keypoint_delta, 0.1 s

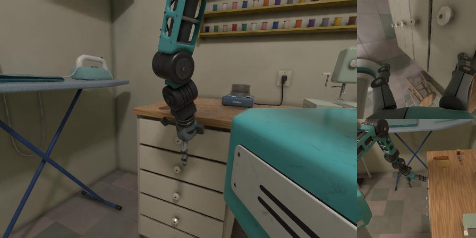R 54 245 593, 21 87 45, 36 -50 79, 106, tips 0 -61 122, 19 78 115, 0 80 114, -19 78 115. Camera 936, 1 24 97, 100 -4 0

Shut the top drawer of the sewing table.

R490473477500501498500502498t500498500i500486509m500485509r500487508
